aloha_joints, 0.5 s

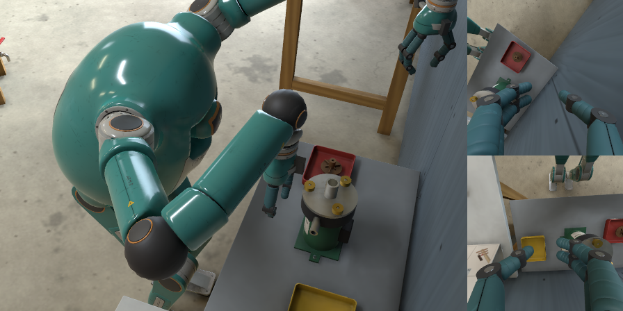R joints 114 82 -55 123 116 -104 -18, 388 -218 282, 0 0 -100, 1 100 0, 35, tips 0 -27 145, 12 25 146, -12 26 147. L joints 142 54 -96 55 -64 104 64, 601 205 371, 2 2 -100, 84 54 2, 42, tips 0 30 145, 12 -29 147, -12 -29 147. Torso joints 400. Base. Camera 521 -857 1098, -22 65 -73, 94 34 1
[2.484, 0.937, -1.676, 0.967, -1.116, 1.820, 1.124, 0.33, 0.000, 0.030, 0.145, 0.012, -0.029, 0.147, -0.012, -0.029, 0.147, 1.985, 1.438, -0.967, 2.141, 2.023, -1.813, -0.311, 0.28, 0.000, -0.027, 0.145, 0.012, 0.025, 0.146, -0.012, 0.026, 0.147, 0.400, 0.000, 0.000, 0.000]

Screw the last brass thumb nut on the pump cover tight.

done
